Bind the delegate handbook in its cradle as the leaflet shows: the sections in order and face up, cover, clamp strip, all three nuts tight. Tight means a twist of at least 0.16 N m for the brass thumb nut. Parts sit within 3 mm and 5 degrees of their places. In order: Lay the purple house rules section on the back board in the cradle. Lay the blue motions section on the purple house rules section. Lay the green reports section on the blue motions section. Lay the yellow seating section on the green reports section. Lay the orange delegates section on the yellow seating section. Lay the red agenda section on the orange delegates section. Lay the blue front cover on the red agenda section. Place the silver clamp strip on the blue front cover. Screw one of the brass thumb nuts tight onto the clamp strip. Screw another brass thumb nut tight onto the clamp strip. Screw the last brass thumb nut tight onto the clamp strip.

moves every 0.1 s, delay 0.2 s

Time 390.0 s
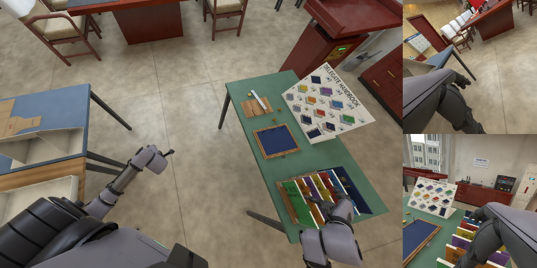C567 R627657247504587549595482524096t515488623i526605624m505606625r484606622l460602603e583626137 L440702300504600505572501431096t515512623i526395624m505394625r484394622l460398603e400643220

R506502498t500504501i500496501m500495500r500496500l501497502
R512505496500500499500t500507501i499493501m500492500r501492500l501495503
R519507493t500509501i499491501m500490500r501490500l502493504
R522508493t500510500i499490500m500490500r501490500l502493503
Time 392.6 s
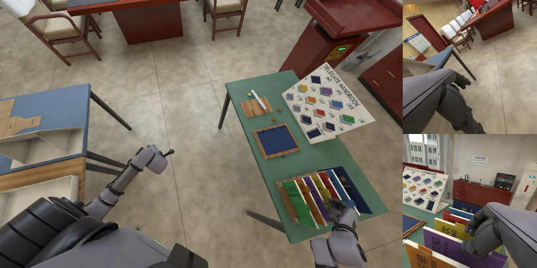C567 R647677238505587549595481524018t515531625i522563625m505563625r488564622l468564609e588621135 L441702300504600505572501431096t515512623i526395624m505394625r484394622l460398603e400643220

R500516503
R500510501
hold
Rr500501500
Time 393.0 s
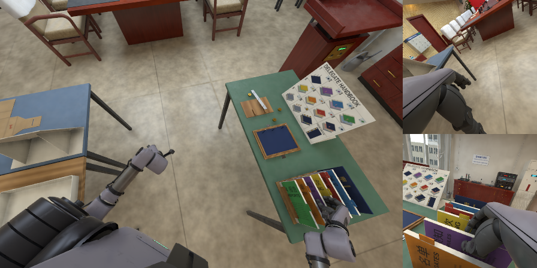C567 R647684240505587549595481525017t515531625i522563625m505561625r488562622l468564609e582630140 L440702300504600505572501431096t515512623i526395624m505394625r484394622l460398603e400643220

Rt500502500i500499500m500501501r500499500l500499500
Rt500505500i500496500m500497501r500496500l501496500
Rt500505500i500495500m500496501r500495500l501496500
Rt500505500i500495500m500495500r500495500l501495500
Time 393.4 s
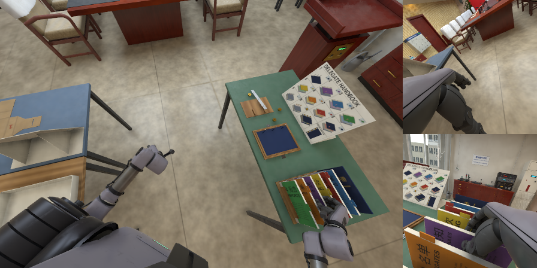C567 R647685240505587549595480525015t515532625i522563625m505561625r488562622l469563609e581631141 L440702300504600505572501431096t515512623i526395624m505394625r484394622l460398603e400643220

Rt500500499i500495500m500494500r500495500l501495500
Rt500499500i499495500m500494500r500495500l501495500
Ri499494500m500495500r500495500l501495500
Rt500505499i500497499m500499499r500495500l501495500
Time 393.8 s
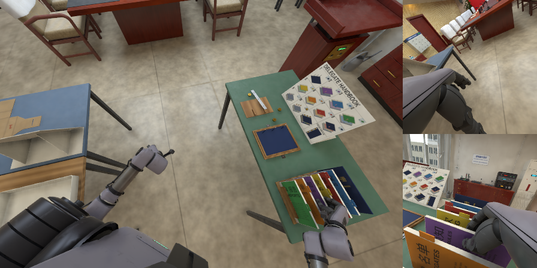C567 R647685239505587549595481525006t515535624i521556626m505554626r489555622l470557609e581631141 L441702300504600505572501431096t515512623i526395624m505394625r484394622l460398603e400643220

Rt502523491i499491495m500496497r500496500l501495500
Rt505538481i499484491m500492495
Rt506541476i498479489m500489494r501493496
Rt506539477r501491496l500496499
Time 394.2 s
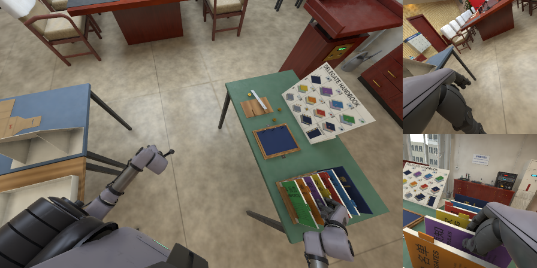C567 R647685239505587549595481525002t515536624i521554625m505552625r489551623l471552610e581631141 L440702300504600505572501431096t515512623i526395624m505394625r484394622l460398603e400643220

Rt506539478i498478489m500488494r501491496l500495498
Rr501492496l500495498
Rr501491496l500496499
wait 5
R501499500
Rl500496499
hold
hold
R501490502499501502500
R500480504499501505500
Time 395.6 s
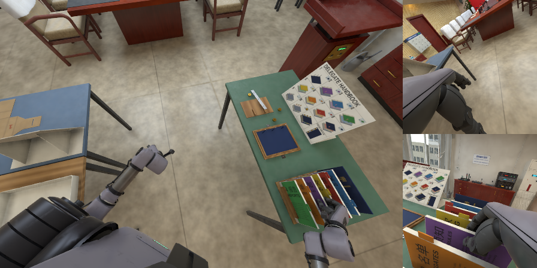C567 R647685239504587549595481526001t515537624i521553625m505552625r489551622l471551610e581631140 L440702300504600505572501431096t515512623i526395624m505394625r484394622l460398603e400643220

R500469508499501507500
R498464514500501509500i498479490r501490495l500496499
R494462528504500508500i498480490l500496499
R490465540509500506500t507540477l499497499
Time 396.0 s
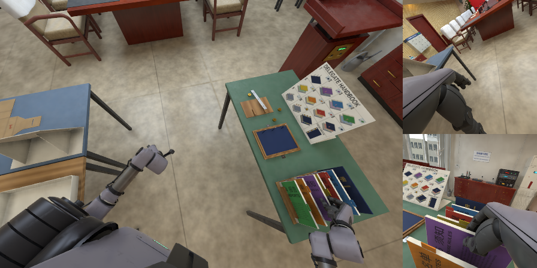C567 R647678241500588548596486526001t515537624i521553625m505552625r489551622l471551610e587625139 L441702300504600505572501431096t515512623i526395624m505394625r484394622l460398603e400643220

R487470547512500505500i498478488m500490494r500494497
R486472550513500504500
R487472551513501504500
R487473551513502504500
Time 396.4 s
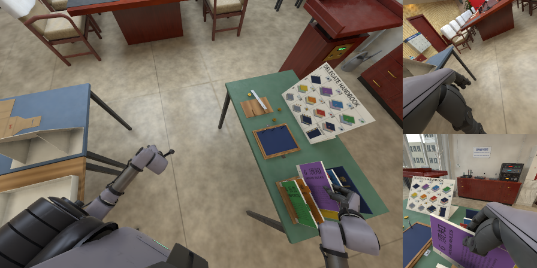C567 R643664256491582557597493525000t516537624i521554625m505551625r489548621l472548609e590628146 L440702300504600505572501431096t515512623i526395624m505394625r484394622l460398603e400643220

R488481548513504508500
R489490543514507513500
R491501537513511518500
R492510530512514521500
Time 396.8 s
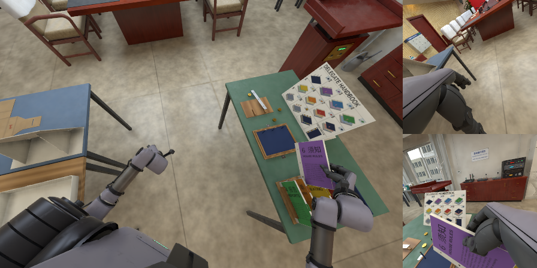C567 R637653277488569571598496521000t516537624i521554625m505551625r489548621l472548609e581642167 L440702300504600505572501431096t515512623i526395624m505394625r484394622l460398603e400643220

R493514527511515523500
R492515526511515524500
R493516526511515524500
R493518524511515523500
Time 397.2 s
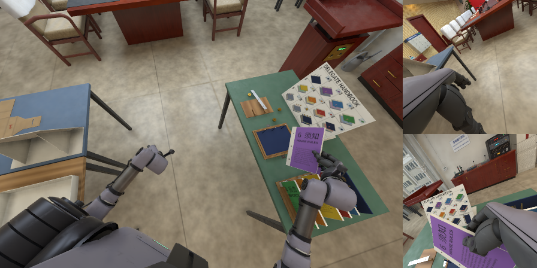C567 R634655291484551585597522505000t516537624i521554625m505551625r489548621l472548609e572648184 L440702300504600505572501431096t515512623i526395624m505394625r484394622l460398603e400643220

R493521523511515524500
R492524521511515524500
R493527519511515523500
R494530517511515523500
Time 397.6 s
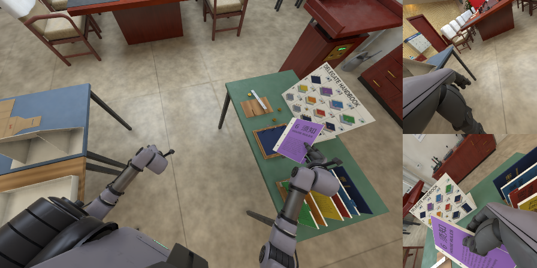C567 R631662302489532594584554491000t516537624i521554625m505551625r489548621l472548609e565649195 L441702300504600505572501431096t515512623i526395624m505394625r484394622l460398603e400643220

R495533514511515523500
R495535513511515524500
R494537511510514523500t505540477i498479489m500491495l500499500
R495536510510514522500
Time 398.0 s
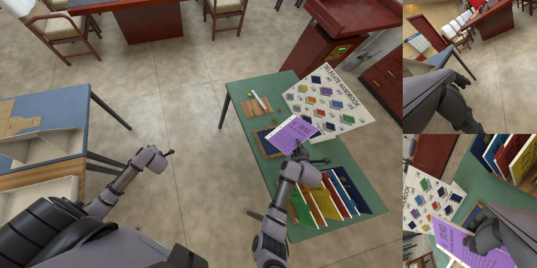C567 R629674310502515599558580487000t516537624i521554625m505551625r489548621l472548609e560649202 L441702300504600505572501431096t515512623i526395624m505394625r484394622l460398603e400643220

R496531508509512519500
R497525507507509515500
R498518505505507511500
R498512503503505507500
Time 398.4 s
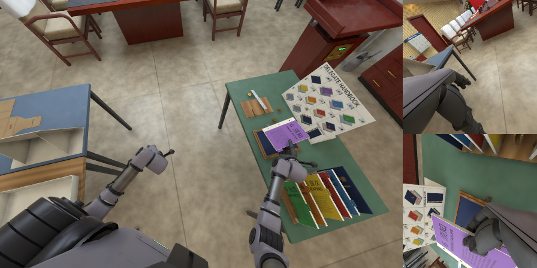C567 R627688314519503598528596491000t516537624i521554625m505551625r489548621l472547609e558648208 L440702300504600505572501431096t515512623i526395624m505394625r484394622l460398603e400643220

hold
R500501501
hold
hold
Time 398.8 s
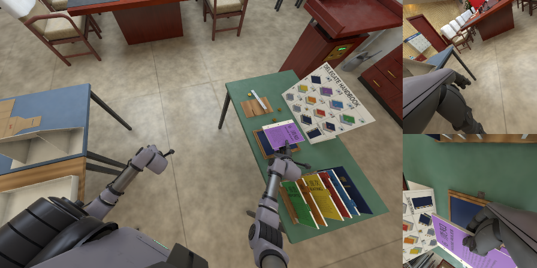C567 R627694315526501597517598495000t516537624i521554625m505551625r489548621l472547609e558647211 L440702300504600505572501431096t515512623i526395624m505394625r484394622l460398603e400643220

R500499500500500501500
hold
hold
R502503500498500498500
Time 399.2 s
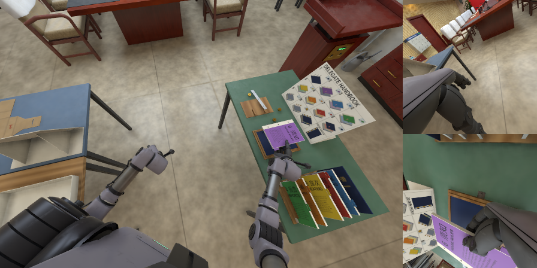C567 R627694315526501597516598494000t516537624i521554625m505551625r489548621l472547609e558647211 L440702300504600505572501431096t515512623i526395624m505394625r484394622l460398603e400643220

R502506501496500496500
R502507501495500495500
R501506501495501495500
R501506502
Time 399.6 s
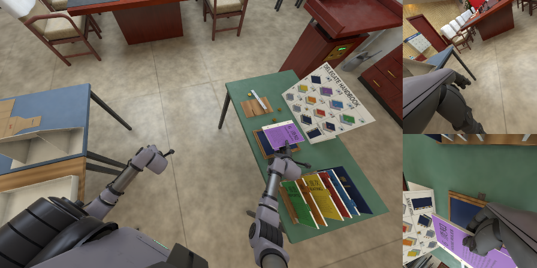C567 R627695316526504597519598491000t516537624i521554625m505551625r489548621l472547609e558647212 L441702300504600505572501431096t515512623i526395624m505394625r484394622l460398603e400643220

R499505503
R499504500
R498503498500500500500
R500502497
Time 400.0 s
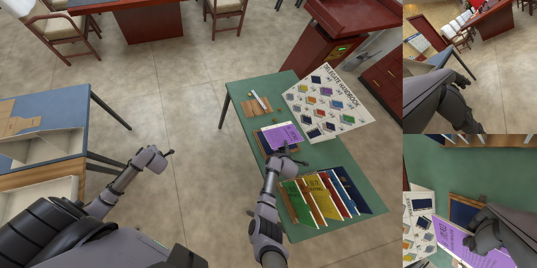C567 R628698316527507596523596487000t516537624i521554625m505551625r489548621l472547609e558646215 L441702300504600505572501431096t515512623i526395624m505394625r484394622l460398603e400643220

R502501498t504540477i498478489m500492496l500501500
R503501500
R502501502
R500501503
